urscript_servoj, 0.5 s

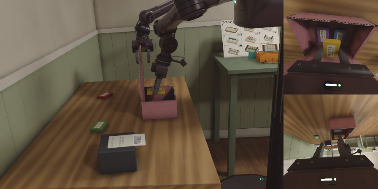R joints 81 53 -101 75 -46 44 32, 553 -196 193, 0 77 -64, -100 0 0, 45. L joints 78 14 -105 88 -66 -28 162, 492 5 100, 30 0 -95, 1 100 0, 49. Torso joints 829. Base. Camera 471 1202 483, 7 -95 -32, -100 -5 -7
servoj([1.4070, 0.9211, -1.7672, 1.3080, -0.8010, 0.7711, 0.5660]) # right
rq_move(151) # right
servoj([1.3636, 0.2404, -1.8274, 1.5377, -1.1594, -0.4894, 2.8237]) # left
rq_move(142) # left
set_torso([0.829])
set_base([0.000, 0.000, 0.0000])

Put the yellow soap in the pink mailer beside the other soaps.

servoj([1.4080, 0.9224, -1.7665, 1.3103, -0.8018, 0.7704, 0.5670]) # right
servoj([1.2679, 0.1998, -1.9189, 1.4109, -0.9894, -0.5273, 2.7255]) # left
rq_move(107) # left
set_base([0.000, 0.000, -0.0003])
